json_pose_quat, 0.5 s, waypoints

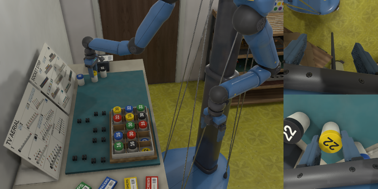R 347 -640 74, 0 0 -100, 81 58 0, 43. L 169 211 117, 0 0 -100, 5 100 0, 94. Base. Camera 925 743 1042, -45 -65 -62, -81 59 -3
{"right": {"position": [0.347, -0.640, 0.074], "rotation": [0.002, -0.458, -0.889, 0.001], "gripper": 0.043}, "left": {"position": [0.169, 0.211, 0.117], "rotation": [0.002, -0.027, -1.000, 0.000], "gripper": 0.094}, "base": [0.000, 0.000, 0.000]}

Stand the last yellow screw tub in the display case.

{"right": {"position": [0.348, -0.636, 0.151], "rotation": [0.000, -0.413, -0.911, 0.002], "gripper": 0.032}}
